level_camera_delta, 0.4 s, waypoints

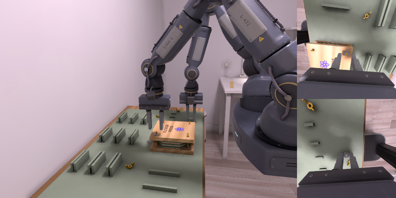R 198 392 995, 0 100 0, 97 0 -23, 19. L 13 324 738, 0 100 0, -97 0 23, 33. Base. Camera 1252, -1 28 96, 100 5 0

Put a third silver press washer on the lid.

R471412372500500500481 L485420531500456500500 B500500500
